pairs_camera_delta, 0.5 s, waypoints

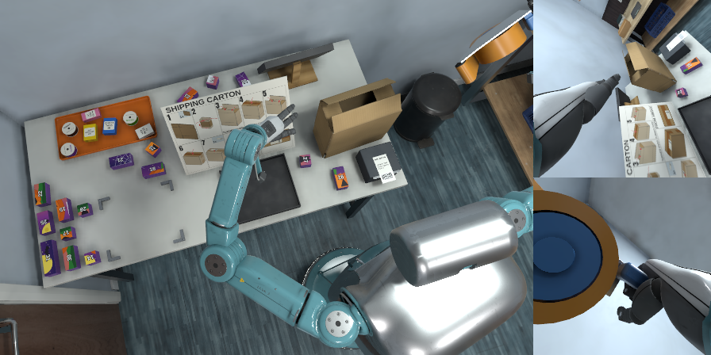R 601 -422 935, -48 -79 38, -34 -24 -91, 0, tips 1 31 121, 16 38 71, 6 39 67. L -8 -119 1102, -23 0 97, -76 62 -19, 29, tips 56 -104 74, 27 -144 97, 4 -153 102. Base. Camera 2226, -1 -30 -96

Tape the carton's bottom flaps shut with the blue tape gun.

R: position x=+9 y=-33 z=+90 rotation rx=-5.1 ry=+5.8 rz=+7.2 thumb thumb_x=+1 thumb_y=+2 thumb_z=+0 index index_x=-1 index_y=+0 index_z=-2 middle middle_x=+1 middle_y=+3 middle_z=-6 | L: position x=+0 y=+0 z=-1 grip=+1 thumb thumb_x=-1 thumb_y=+0 thumb_z=+0 index index_x=+0 index_y=+1 index_z=+1 middle middle_x=+0 middle_y=+0 middle_z=+0 | base forward=+0 left=+0 turn_left=+0.0
